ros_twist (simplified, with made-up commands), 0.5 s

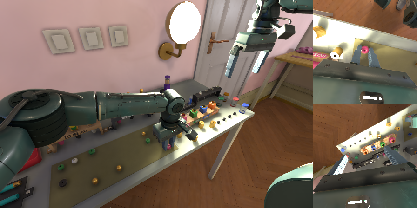R 439 -445 1032, 0 0 -100, 0 100 0, 110. L 400 -164 778, 0 -1 -100, -23 97 -1, 22. Base. Camera 113 -26 1209, 77 -24 -59, -30 -96 0

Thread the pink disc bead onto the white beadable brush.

right_twist: {linear: {x: 0.000, y: 0.000, z: 0.000}, angular: {x: 0.00, y: 0.00, z: 0.00}}
right_gripper: {position: 0.110}
left_twist: {linear: {x: 0.032, y: 0.055, z: 0.102}, angular: {x: 0.00, y: 0.00, z: 0.00}}
left_gripper: {position: 0.000}
cmd_vel: {linear: {x: 0.000, y: 0.000}, angular: {z: 0.000}}
